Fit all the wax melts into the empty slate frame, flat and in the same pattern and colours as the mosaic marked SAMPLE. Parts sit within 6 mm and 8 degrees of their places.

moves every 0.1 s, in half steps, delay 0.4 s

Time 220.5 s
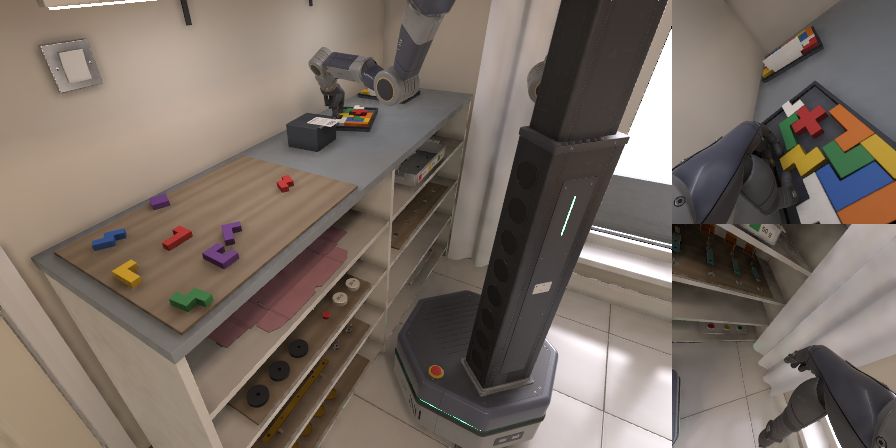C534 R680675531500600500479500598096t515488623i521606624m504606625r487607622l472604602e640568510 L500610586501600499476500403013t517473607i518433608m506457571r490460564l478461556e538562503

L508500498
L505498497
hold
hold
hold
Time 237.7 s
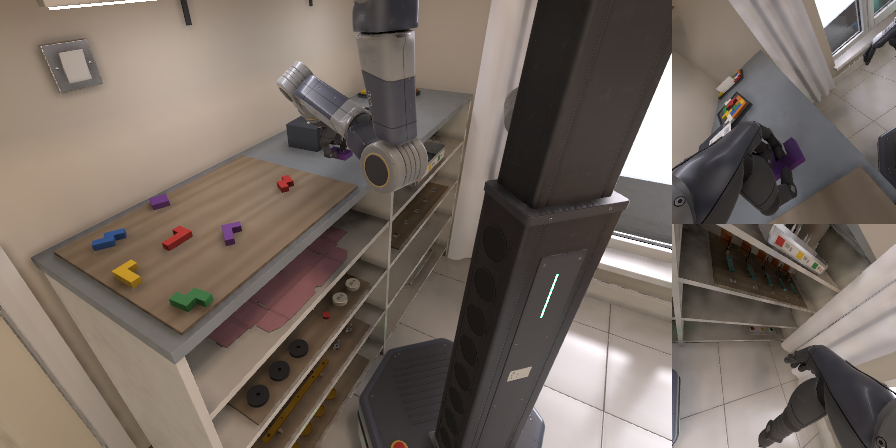C534 R644675476500600500479500598096t515488623i521606624m504606625r487607622l472604602e602568453 L499601483500600500442500418007t518469607i518439608m507455563r490457555l478458551e523572403

B509491500
B504496500
hold
hold
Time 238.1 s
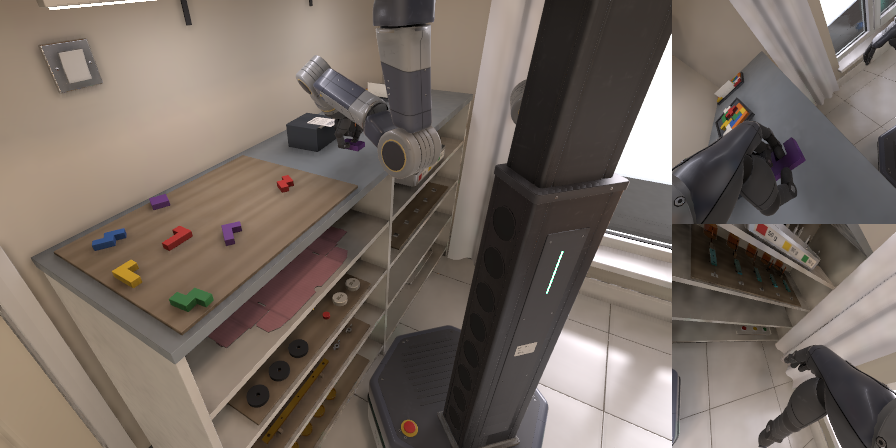C534 R651675488500600500479500598096t515488623i521606624m504606625r487607622l472604602e611568467 L507601494500600500442500418007t518469607i518439608m507455563r490457555l478458551e532572416

hold
Lt499494497i502509495
hold
hold
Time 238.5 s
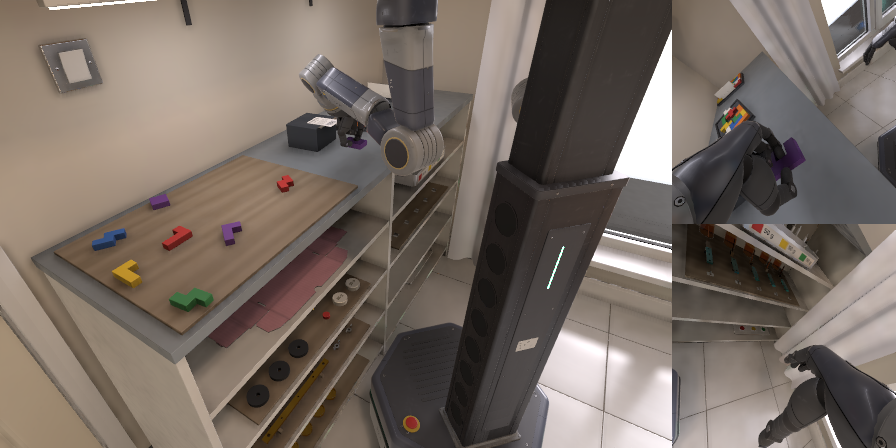C534 R653675491500600500479500598096t515488623i521606624m504606625r487607622l472604602e613568470 L508601497500600500442500418007t518469607i518439608m507455563r490457555l478458551e534572420

hold
hold
L501486506
L502470517500498500500
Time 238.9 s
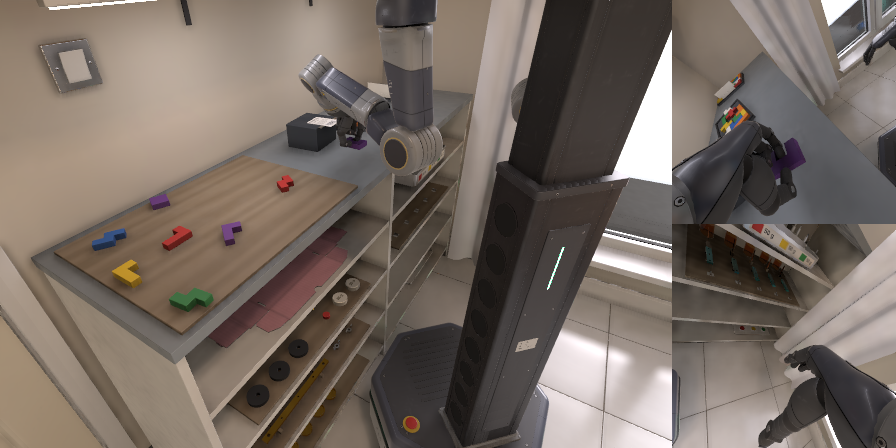C534 R653675491500600500479500598096t515488623i521606624m504606625r487607622l472604602e613568470 L508601497500600500442500418007t517469607i519439608m507455563r490457555l478458551e534572420

L502454528500496500500
L503444538500494500500
L506450564500492500500
L507466588500490500500
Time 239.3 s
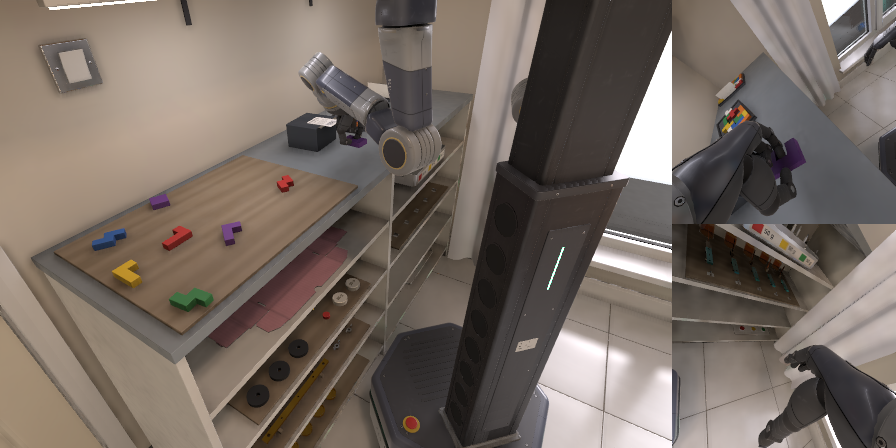C534 R653675491500600500479500598096t515488623i521606624m504606625r487607622l472604602e613568470 L508599498500600500443500418007t517469607i519439608m507455563r490457555l478458551e533572420

L508480598500488500500
L510488602502488499500
L509498600503488501500
L507506601503488501500
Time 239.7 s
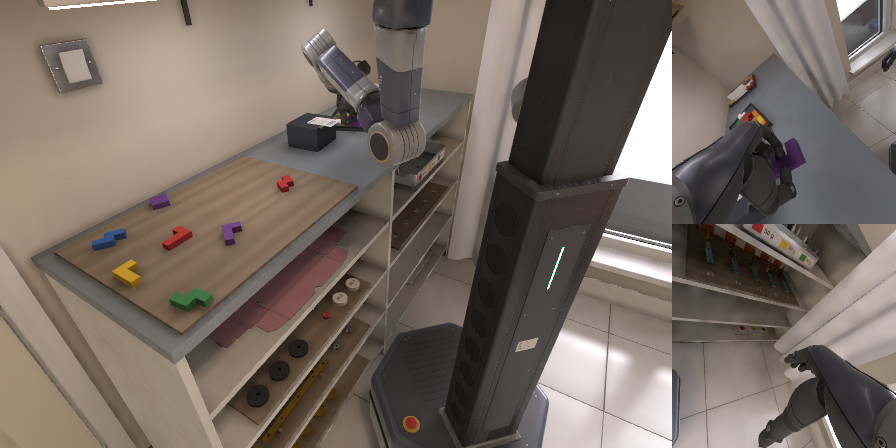C534 R653675491500600500479500598096t515488623i521606624m504606625r487607622l472604602e613568470 L509588510500600500447500415007t517469607i519439608m507455563r490457555l478458551e528572431

L509516600503488501500
L508526598503488501500
L506536595503488501500
L507540592503488501500
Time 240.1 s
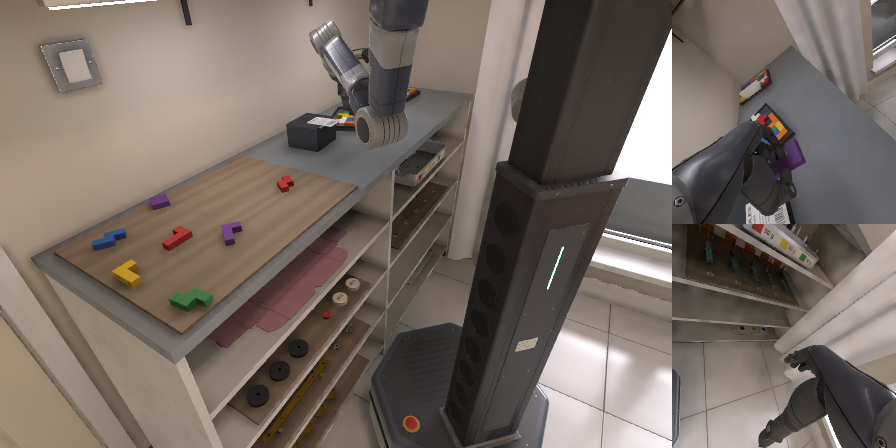C534 R653675491500600500479500598096t515488623i521606624m504606625r487607622l472604602e613568470 L511587533500600499455500411007t517469607i519439608m507455563r490457555l478458551e522570447

L507542592503488501500
L508540590503488501500
L506534577503490501500
L505526564503492501500
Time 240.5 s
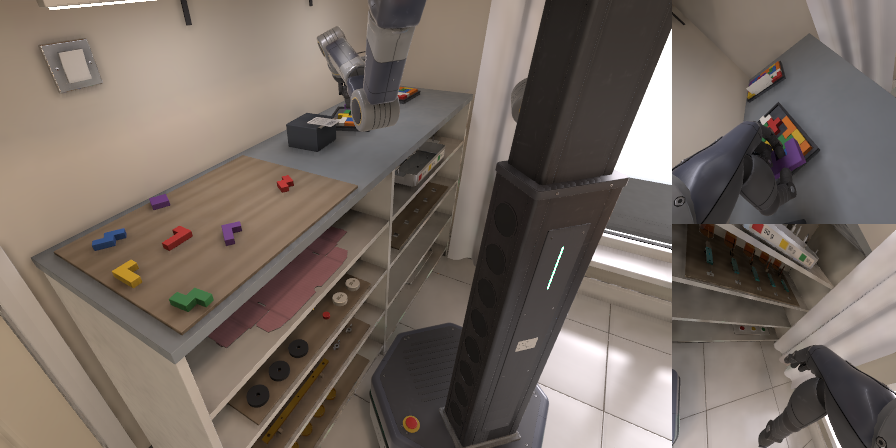C534 R653675491500600500479500598096t515488623i521606624m504606625r487607622l472604602e613568470 L512593556500600499463500407007t517469607i519439608m507455563r490457555l478458551e520565461

L502520546503492501500
L502514526
L501506511
hold
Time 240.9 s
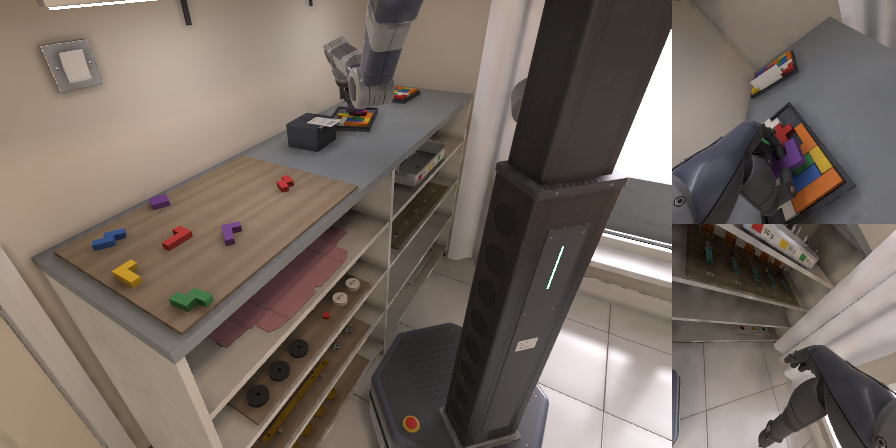C534 R653675491500600500479500598096t515488623i521606624m504606625r487607622l472604602e613568470 L514602575500600499470499405007t517469607i519439608m507455563r490457555l478458551e519556474

hold
hold
hold
hold
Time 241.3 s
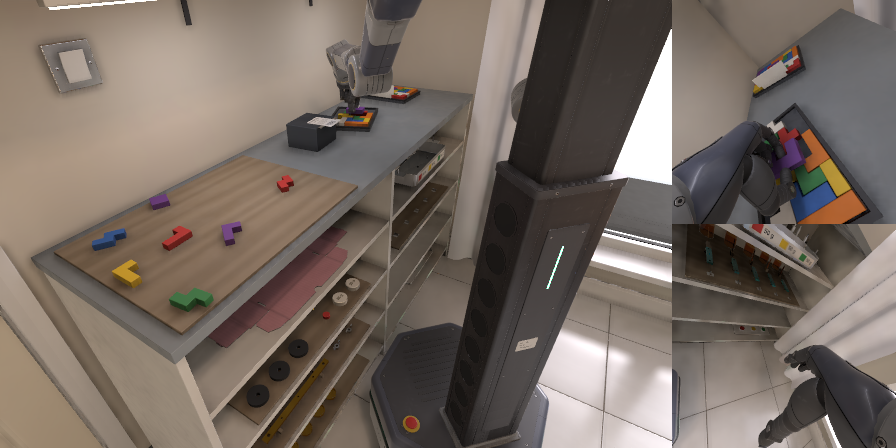C534 R653675491500600500479500598096t515488623i521606624m504606625r487607622l472604602e613568470 L514604581500600500473500404007t517469607i519439608m507455563r490457555l478458551e519551480

L499500498
hold
L498498496
hold
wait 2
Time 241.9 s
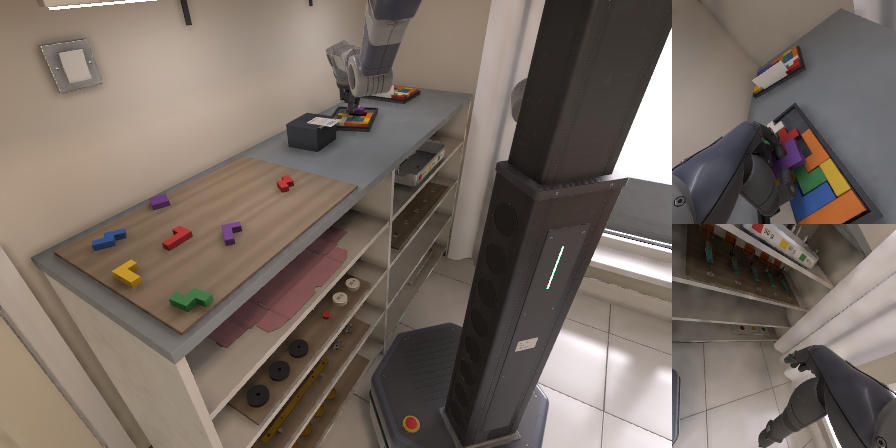C534 R653675491500600500479500598096t515488623i521606624m504606625r487607622l472604602e613568470 L514604581500600500473500404007t517469607i519439608m507455563r490457555l478458551e519551480

hold
Lt501494497
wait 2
L505500502502496499500
L510502506501492497500
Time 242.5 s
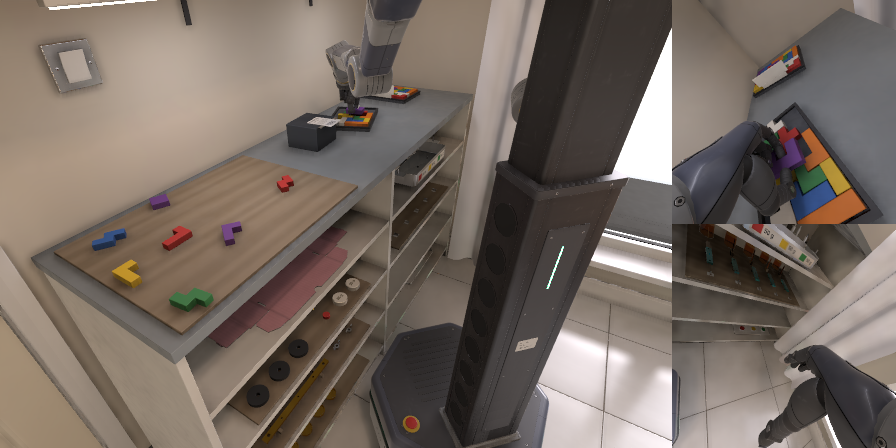C534 R653675491500600500479500598096t515488623i521606624m504606625r487607622l472604602e613568470 L514604581500600500473500404007t517469607i519439608m507455563r490457555l478458551e519551480

L512502505499490498500
L510500506500492500500
L507502501500496500500
L502502499
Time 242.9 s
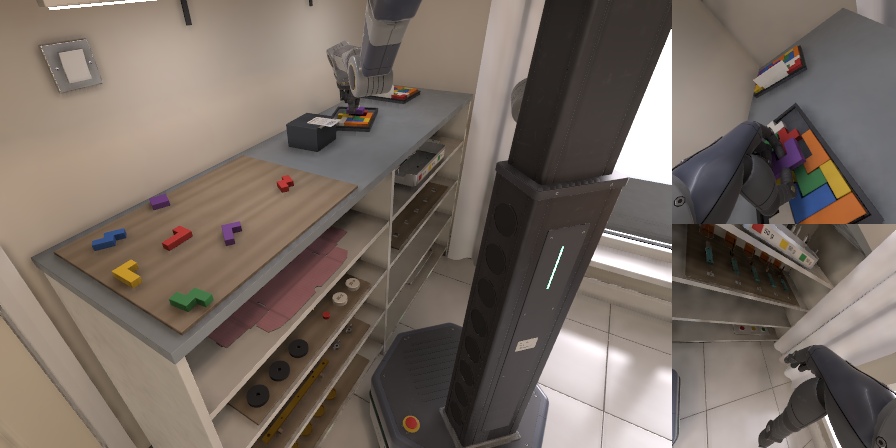C534 R653675491500600500479500598096t515488623i521606624m504606625r487607622l472604602e613568470 L514605581500600501475501403007t518469607i519439608m507455563r490457555l478458551e519551480

hold
hold
hold
hold
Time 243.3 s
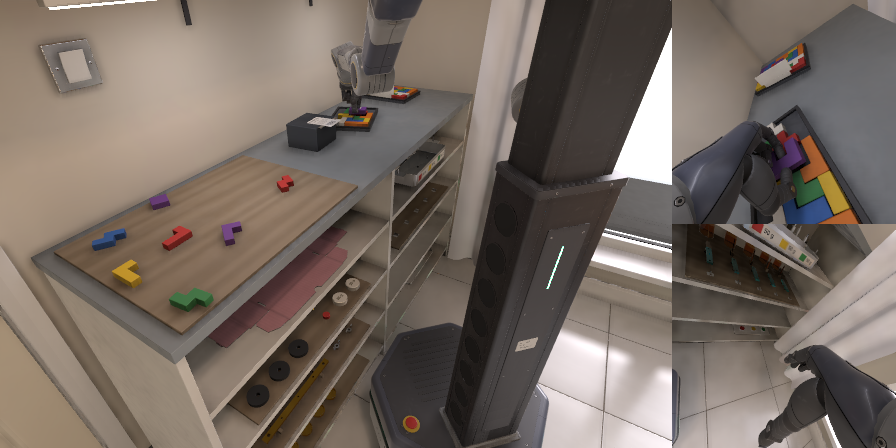C534 R653675491500600500479500598096t515488623i521606624m504606625r487607622l472604602e613568470 L516605583501600500480501402007t518469607i519439608m507455563r490457555l478458551e520550481

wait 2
L501500497
L503502496
L503504496
L501506497
L499506498
L499504498
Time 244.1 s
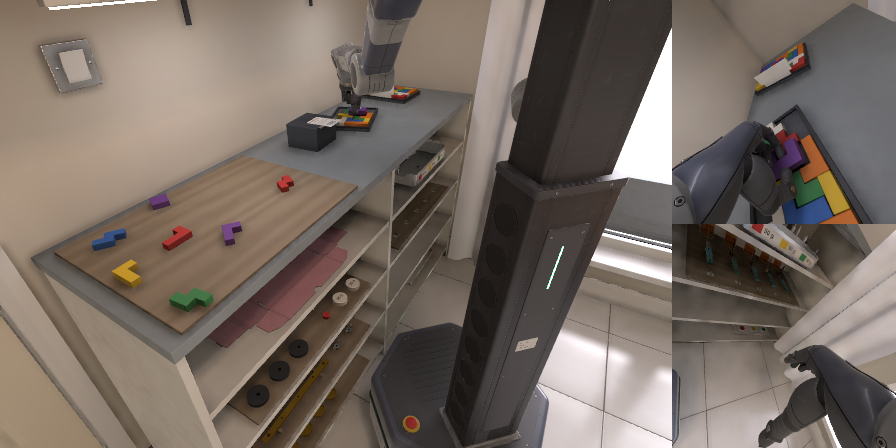C534 R653675491500600500479500598096t515488623i521606624m504606625r487607622l472604602e613568470 L516606583501600500480501402007t518469607i519439608m507455563r490457555l478458551e520550481

L501502497500498500500
L503502496
hold
hold
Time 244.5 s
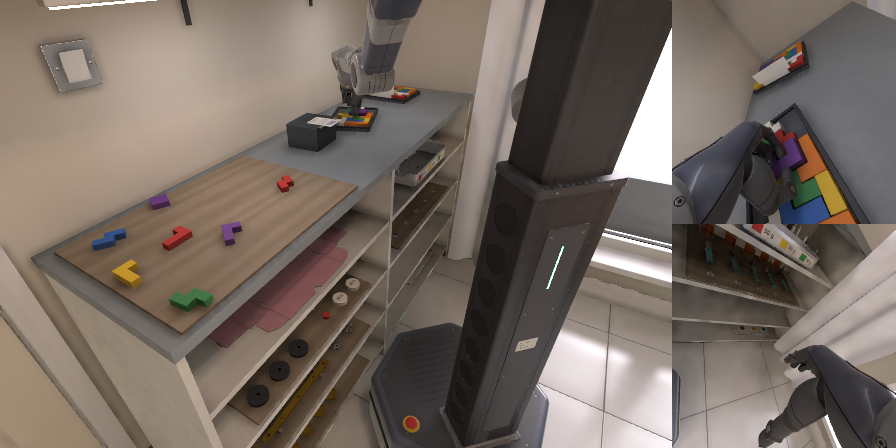C534 R653675491500600500479500598096t515488623i521606624m504606625r487607622l472604602e613568470 L516607583501600500480501402007t518469607i519439608m507455563r490457555l478458551e520550481

hold
hold
hold
hold
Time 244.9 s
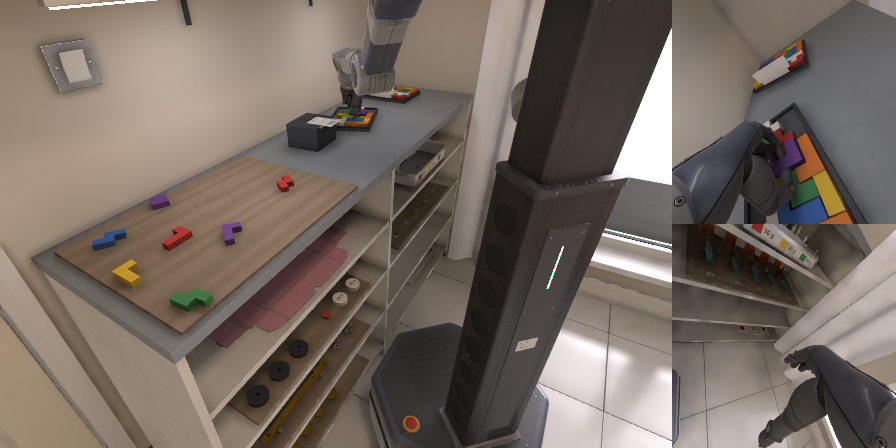C534 R653675491500600500479500598096t515488623i521606624m504606625r487607622l472604602e613568470 L517608582501600500480500402007t518469607i519439608m507455563r490457555l478458551e520550481

Lt500497499i500505498
Lt500501500i500501500
Lt500502500i500498500
Lt500503500i500497500
Lt500504500i500496500
Lt499504500i499494500m500501503r500501502l500501501
Lm500501507r500504504l501503503
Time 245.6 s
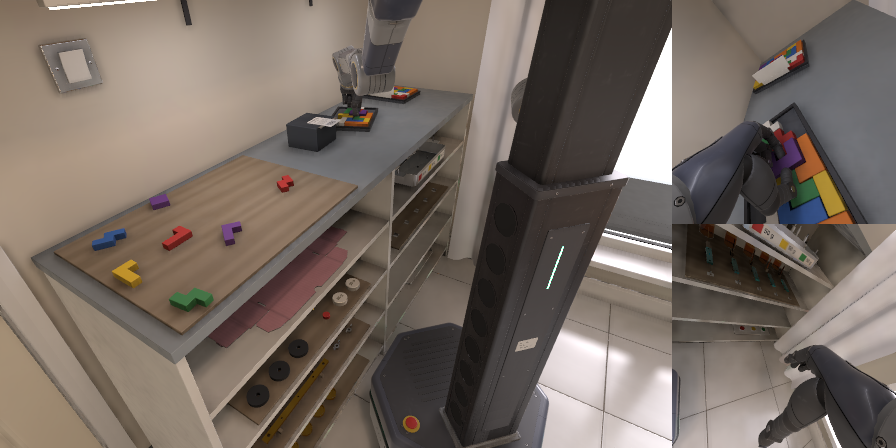C534 R653675491500600500479500598096t515488623i521606624m504606625r487607622l472604602e613568470 L517608582501600500480500402007t518469607i519439608m507455563r490457555l478458551e520550481

Li498496499m500502507r500501505l501502505
Lm500500506r500501503
Li499500500m500500505r500500506l500500502
Li500501500l500499503
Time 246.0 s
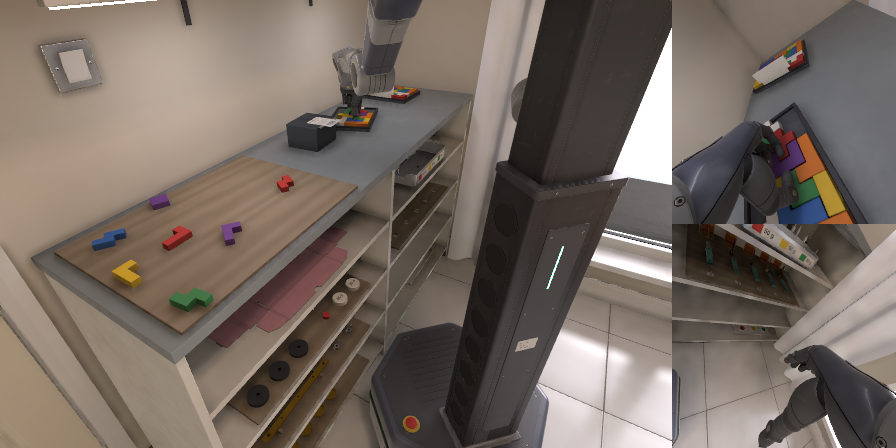C534 R653675491500600500479500598096t515488623i521606624m504606625r487607622l472604602e613568470 L517608582501600500480500402014t518473607i519435608m507455564r490457556l478459551e520550481

Lr500500504
Lr500500502l500500503
hold
hold
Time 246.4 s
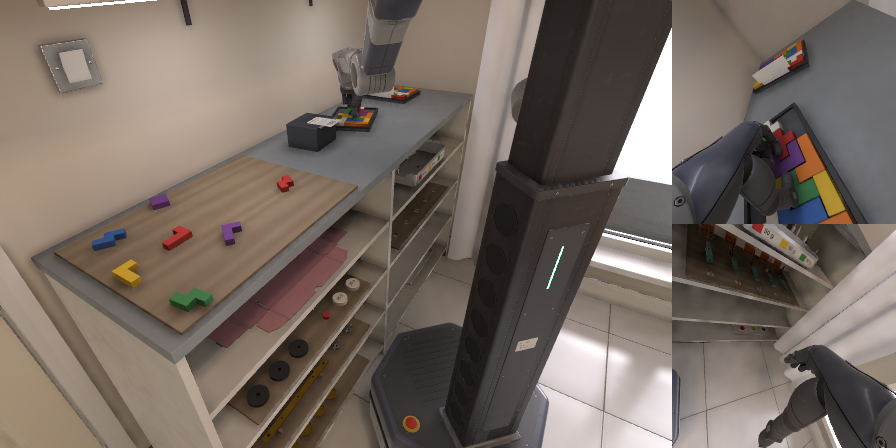C534 R653675491500600500479500598096t515488623i521606624m504606625r487607622l472604602e613568470 L517608582501600500480500402016t517475607i517431608m507457572r490459561l479461556e520550481

L498482496t499507500i499492500l501500501
L494466492t499510501i499489501
L481454474500498500500
L467448454
L452448439500496500500
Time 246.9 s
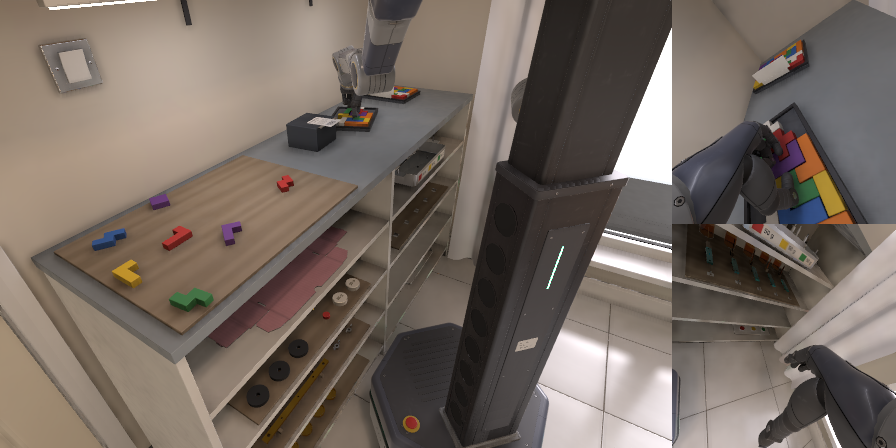C534 R653675491500600500479500598096t515488623i521606624m504606625r487607622l472604602e613568470 L517608582501600500480500402016t517475607i517432608m507457574r490460566l478461559e520550481

L440452427500494500500
L436458420497492499500
L436464420497492499500
L436474418500490500500
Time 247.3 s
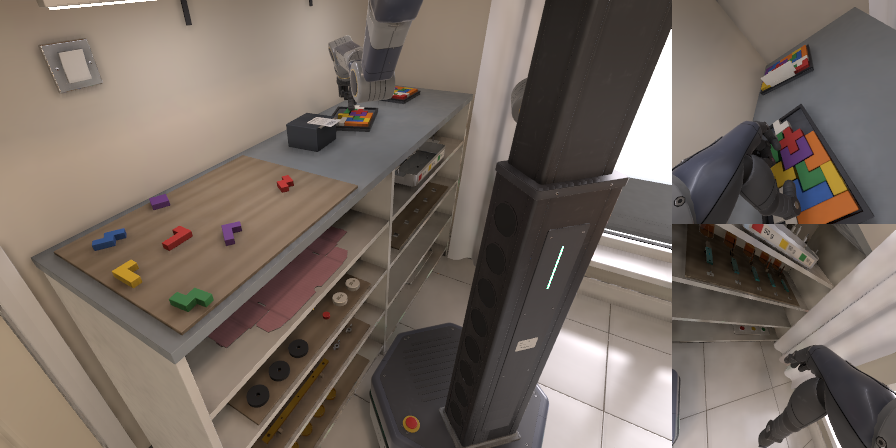C534 R653675491500600500479500598096t515488623i521606624m504606625r487607622l472604602e613568470 L514600579501600500481501402030t516484608i516422608m507457574r490460566l479461560e520555476

L436482413500490500500
L435490412497490499500
L435496412497488499500
L437498411498486501500
